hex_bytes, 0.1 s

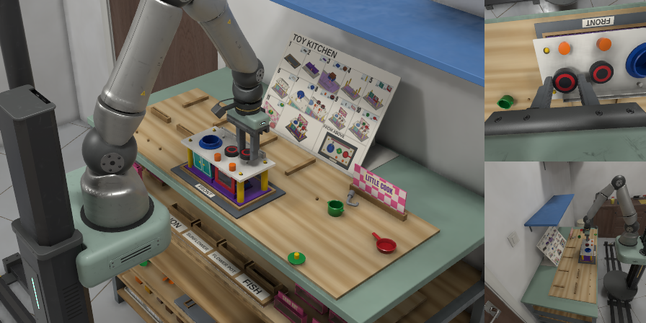R 11 949 1495, 0 100 -1, -64 1 77, 39. Base. Camera 1094, 0 55 84, 100 0 0

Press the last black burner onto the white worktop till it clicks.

80080480B800800800FF2800800800
